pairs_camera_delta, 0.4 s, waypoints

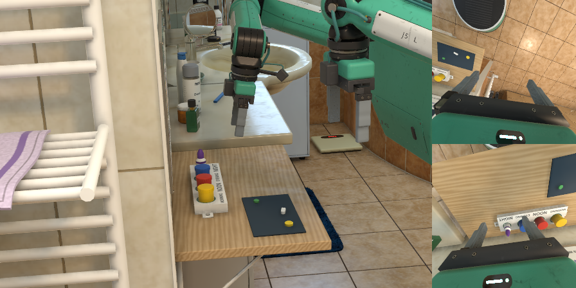R 53 -44 1746, -12 94 31, 8 32 -94, 80. L 228 -34 1225, 5 94 33, 23 31 -92, 110. Camera 661, -5 -94 -33

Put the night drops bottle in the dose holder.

R: position x=+23 y=-3 z=+0 rotation rx=+0.1 ry=+0.4 rz=-0.4 | L: position x=+0 y=+1 z=-1 rotation rx=-0.1 ry=+0.0 rz=+0.0
